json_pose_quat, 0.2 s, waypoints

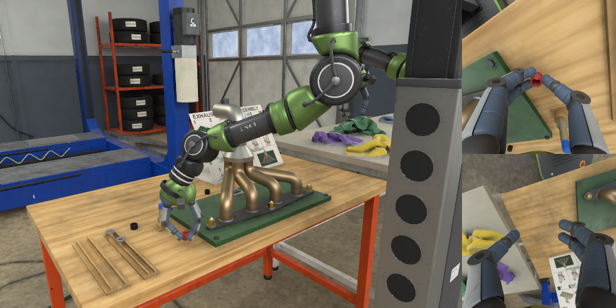R 290 -299 282, 0 0 -100, 18 98 0, 62, tips 0 -40 145, 12 39 146, -12 39 147. L 309 412 31, -4 -8 -100, 50 86 -8, 10, tips 0 12 146, 12 -13 147, -12 -16 147. Base. Camera -403 813 453, 76 -60 -25, -62 -78 -1
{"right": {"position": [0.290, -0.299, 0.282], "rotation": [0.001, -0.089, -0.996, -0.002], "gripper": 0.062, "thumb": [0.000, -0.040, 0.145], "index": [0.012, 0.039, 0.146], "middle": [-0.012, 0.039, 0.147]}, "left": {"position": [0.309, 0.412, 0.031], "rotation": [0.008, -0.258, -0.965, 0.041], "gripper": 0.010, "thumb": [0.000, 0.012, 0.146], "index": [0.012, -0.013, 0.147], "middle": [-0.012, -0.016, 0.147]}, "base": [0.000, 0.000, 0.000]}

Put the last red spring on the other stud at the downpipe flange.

{"right": {"position": [0.289, -0.299, 0.282], "rotation": [0.000, -0.090, -0.996, -0.003], "index": [0.012, 0.039, 0.147]}, "left": {"position": [0.308, 0.411, 0.044], "rotation": [0.008, -0.259, -0.965, 0.042], "gripper": 0.000, "thumb": [0.000, 0.007, 0.144], "index": [0.012, -0.008, 0.145], "middle": [-0.012, -0.012, 0.145]}}
